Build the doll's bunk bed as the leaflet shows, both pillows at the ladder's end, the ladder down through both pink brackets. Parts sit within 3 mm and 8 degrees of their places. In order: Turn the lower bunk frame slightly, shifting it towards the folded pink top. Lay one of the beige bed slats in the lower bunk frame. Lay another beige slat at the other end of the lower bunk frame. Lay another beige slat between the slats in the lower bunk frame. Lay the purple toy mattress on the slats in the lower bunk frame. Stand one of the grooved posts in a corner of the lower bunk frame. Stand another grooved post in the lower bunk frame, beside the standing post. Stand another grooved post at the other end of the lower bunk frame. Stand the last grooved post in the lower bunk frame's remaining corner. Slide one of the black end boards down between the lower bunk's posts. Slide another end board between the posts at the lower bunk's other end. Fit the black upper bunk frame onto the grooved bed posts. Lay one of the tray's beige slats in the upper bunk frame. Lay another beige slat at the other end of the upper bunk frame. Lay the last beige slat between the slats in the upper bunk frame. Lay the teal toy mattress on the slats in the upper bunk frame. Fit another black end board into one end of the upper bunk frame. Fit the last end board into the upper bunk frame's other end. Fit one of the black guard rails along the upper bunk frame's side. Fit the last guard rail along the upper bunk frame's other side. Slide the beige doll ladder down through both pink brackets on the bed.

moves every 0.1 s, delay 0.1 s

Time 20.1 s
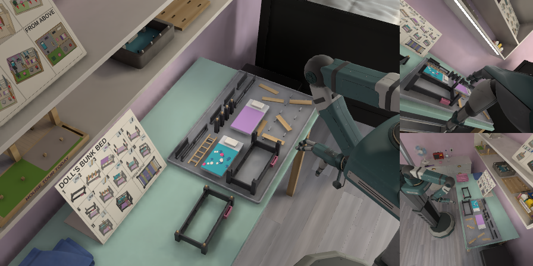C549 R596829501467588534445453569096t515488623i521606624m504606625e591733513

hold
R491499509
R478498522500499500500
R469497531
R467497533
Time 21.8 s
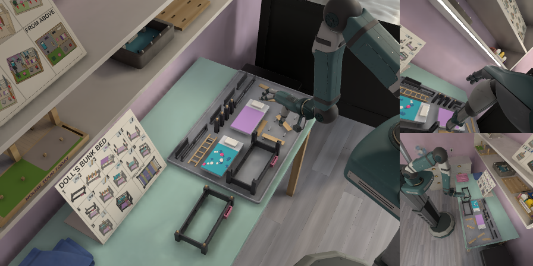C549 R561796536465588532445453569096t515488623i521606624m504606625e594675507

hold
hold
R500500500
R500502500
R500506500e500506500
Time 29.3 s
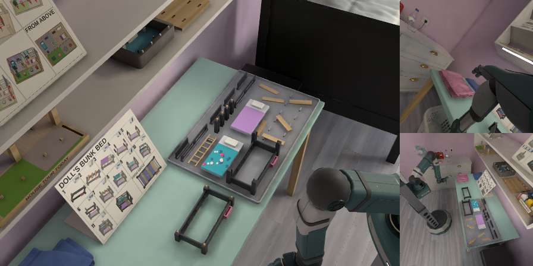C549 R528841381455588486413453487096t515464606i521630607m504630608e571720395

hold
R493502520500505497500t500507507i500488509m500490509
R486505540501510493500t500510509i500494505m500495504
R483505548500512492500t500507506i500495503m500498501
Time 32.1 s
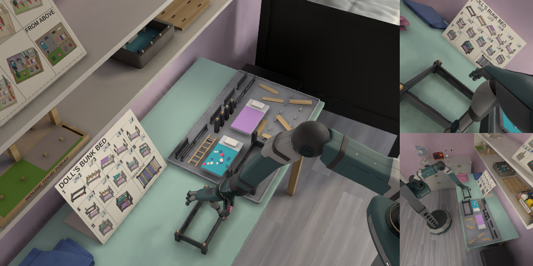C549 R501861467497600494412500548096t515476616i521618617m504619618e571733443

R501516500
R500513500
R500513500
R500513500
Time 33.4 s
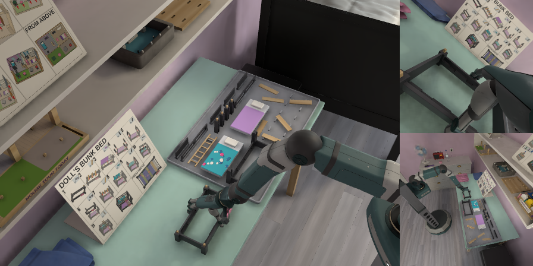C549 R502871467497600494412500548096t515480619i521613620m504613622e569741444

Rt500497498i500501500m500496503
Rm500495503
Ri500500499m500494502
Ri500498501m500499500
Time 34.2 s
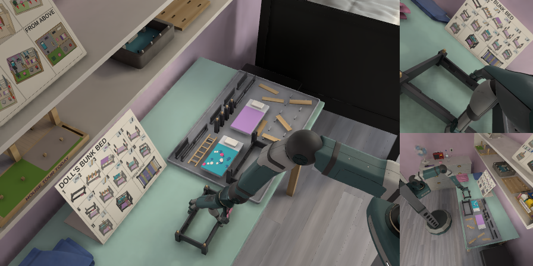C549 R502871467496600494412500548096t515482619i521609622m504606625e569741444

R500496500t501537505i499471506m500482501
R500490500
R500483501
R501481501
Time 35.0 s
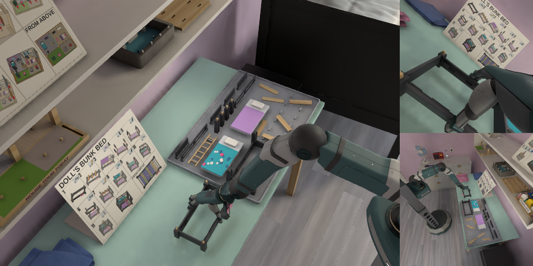C549 R502864467497600494412500548096t516485621i522611622m503608625e570735443

R500497500
R500485500
R500472500
R501465500
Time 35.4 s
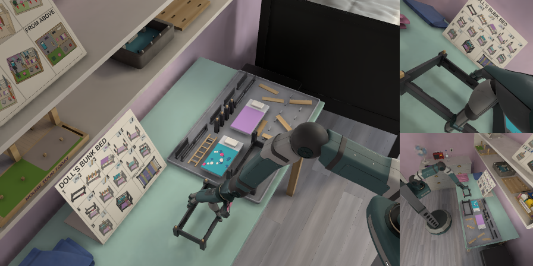C549 R501858467496600494412500548096t517485622i522612621m504610625e572730443

R501467500t497531503m501476502
R500480501
R500493500
hold
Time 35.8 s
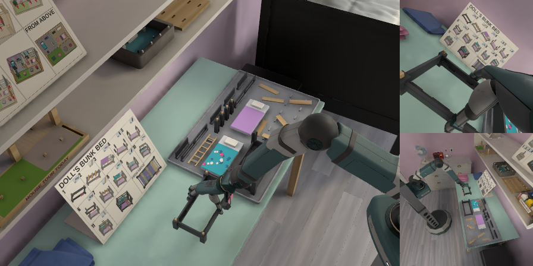C549 R502849467497600494412500548096t516485622i522612621m504610625e575722442

hold
R500500500t496531503i498466507m501476502 B501500501
B506500504
B516500510
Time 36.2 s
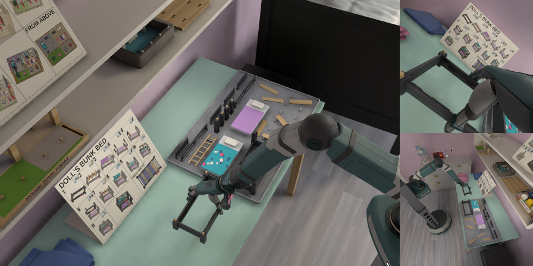C549 R500849465497600494412500547096t515485622i521612621m504610625e573722440

Rt497530503i499464507 B528500514
B539500514
B548500519
R499500500 B555500526
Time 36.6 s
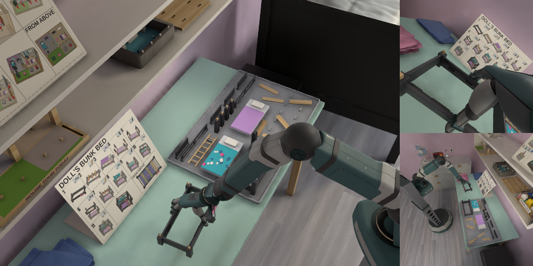C549 R481849450497600493408500540096t515485622i522612621m504609625e556722430

B560500531
Rt497529503i498465507 B564500535
B566500538
B564500539
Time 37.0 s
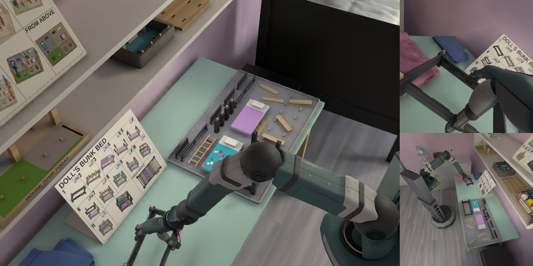C549 R451849423498600493404500529096t515485622i522612621m504609625e528722413

R501499499 B561500539
B556500537
B549500534
Rt497528503i498464507m501475502 B541500529
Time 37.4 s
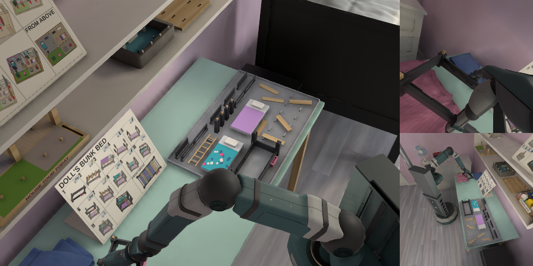C549 R428849396499600493402500519096t515485622i522612621m504609625e505722393

B530500522
R501498501 B519499514
R501498502
hold
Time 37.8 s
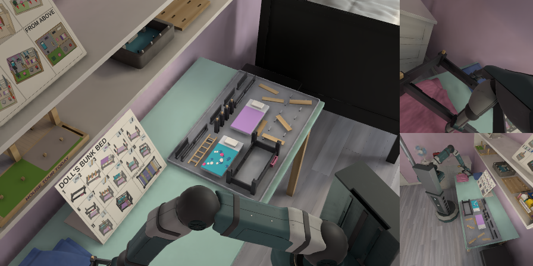C549 R419849385499600493401500515096t515484621i522611622m504609625e497722385

Rt498527503
hold
hold
hold
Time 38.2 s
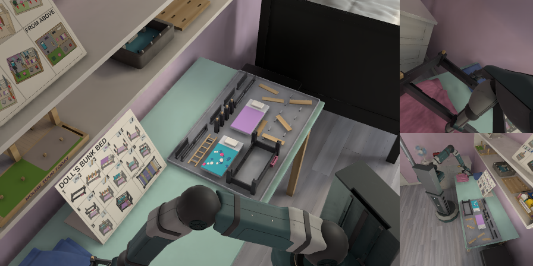C549 R420849385499600493401500515096t515484621i522611622m504609625e497722385

hold
R516499516500504500500t498526503i498463507 B500500500
R532500532499508500500
R539499539499509500500
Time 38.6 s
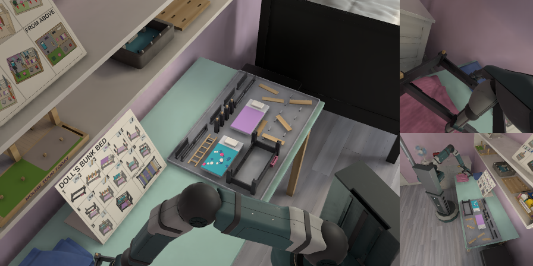C549 R426849391498600492402500520096t515484621i522612622m504609625e499719389

R538500540499509500500
R537500539499510500500
R538500540499511500500
R539499541499511500500
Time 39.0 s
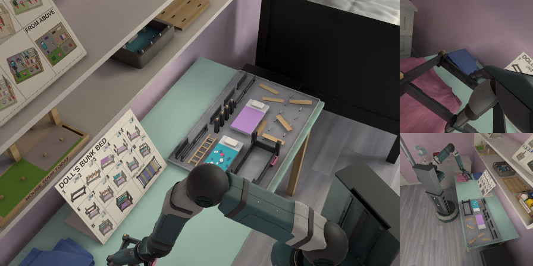C549 R443849407496600491406500535096t515484621i522612622m504609625e504714398

R539500540499511500500
R538500540499512500500
R538500541499512500500
R539500541500513500500
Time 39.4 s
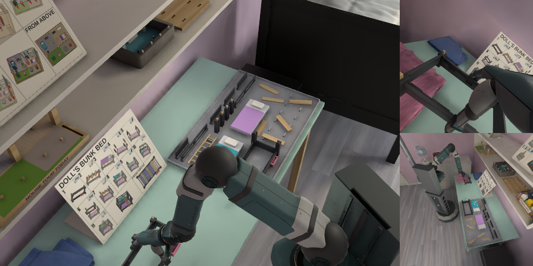C549 R459849424494599491414500551096t515484621i522612622m504609625e509711409

R539500541500513500500
R539500541499514500500
R539500541499514500500
R539500541500514500500
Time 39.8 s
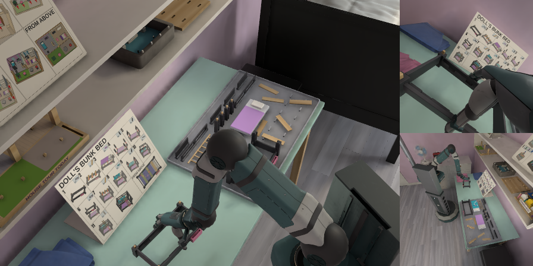C549 R476849440492599491427500568096t515484621i522612622m504609625e516710420

R539500540500514500500i497462506m501475501
R538504539499514500500
R534510536500513500500
R525521527500509500500
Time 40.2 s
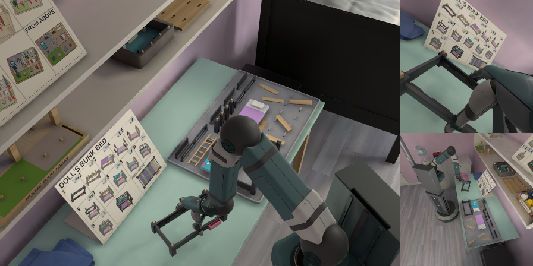C549 R491851456489599492442500582096t516484621i521610622m504608625e524711431

R516531517500506500500
R508536508
R503534503
R502521501
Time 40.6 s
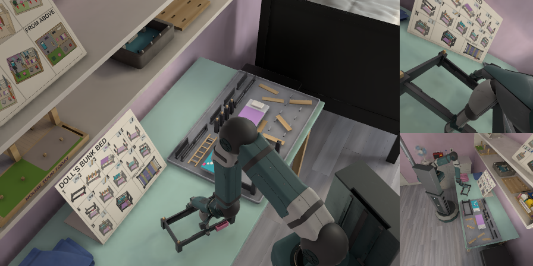C549 R495865460489599492447500585096t516483621i521610622m504608626e522725439

hold
hold
hold
R500503500
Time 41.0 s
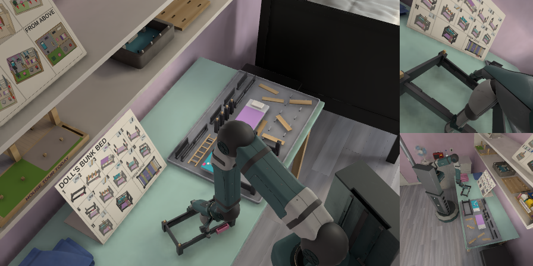C549 R496867460489599493447500585096t516483621i521610622m504608626e521727440

R500507500500499499500
R500508500
R500506500500499499500
R501504500
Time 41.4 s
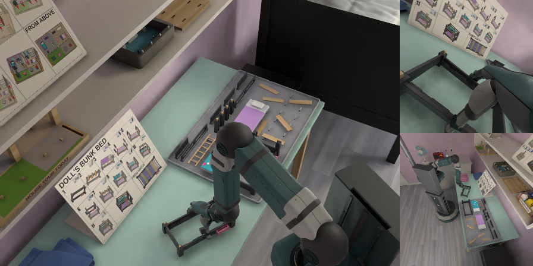C549 R496870460490599493446501584096t516483621i521610622m504608626e521730441

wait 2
Rt497521504i499472506m502481502
Rt499507502i500491503m501494501
Rt500499499i500501499m500501499
Rt500497498i499503498m500503498
Rt499494497i499504497m500505497
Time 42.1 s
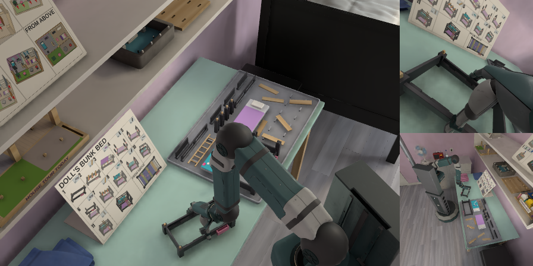C549 R496870460491599493446501584096t517481620i522612621m504610625e521730441

Rt502492495i499507495m500509493
Rt497496497i500505497m500507495
Rt499500499i500502499m500504497
R499498500
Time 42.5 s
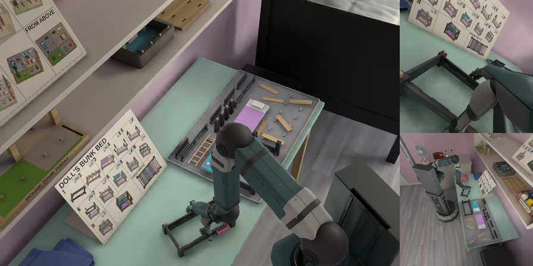C549 R496871460491599493446501584096t516475616i521619617m504618619e521730441

R499489500i500498501m500499500
R500477500
R500466500
R500459500
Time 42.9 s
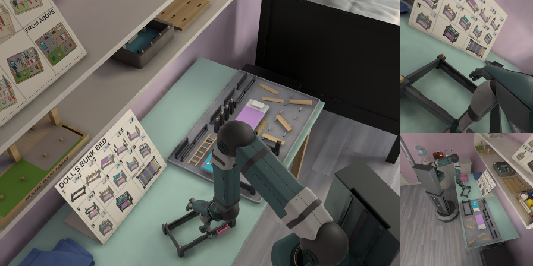C549 R496864460491599493446501584096t515476617i521617618m504617619e523721438

R500457500
R500460500
R500475500
R500491500
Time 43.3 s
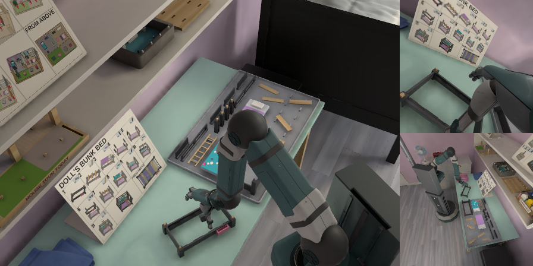C549 R496846460490599493446501584096t515476617i521617618m504617619e529707432

hold
hold
Rt500501500m500499500
Rt500503502i499497502m500483502
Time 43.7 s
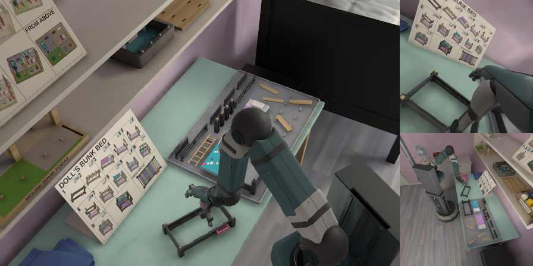C549 R496846460491599493446501584096t515476617i521617618m504617619e529706431

Rt501506504i496493504m500448491
Rt501509505i495490505m501433468
Rt501509504i496491504m502448456
Rt499506503m502476469
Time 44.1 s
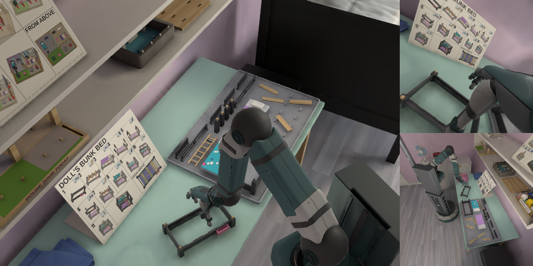C549 R496846460491599493446501584085t516483621i517609622m505556601e529706431

Rm501494487
Rm500498494
hold
hold
